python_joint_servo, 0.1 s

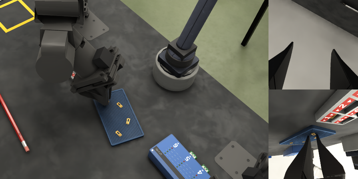R joints 49 -2 135 32 49 -69, 180 -39 869, -37 58 -73, -84 -54 -1, 13. L joints -17 -57 150 29 57 4, 285 269 997, 84 -32 -44, 17 92 -35, 75. Camera 437 245 1457, -45 -36 -82, -73 67 10
right.servo_j([0.856, -0.031, 2.354, 0.557, 0.857, -1.196])
right.gripper.move(0.013)
left.servo_j([-0.301, -0.993, 2.614, 0.503, 0.988, 0.067])
left.gripper.move(0.075)

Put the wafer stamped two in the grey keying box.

right.servo_j([0.869, -0.031, 2.353, 0.556, 0.870, -1.196])
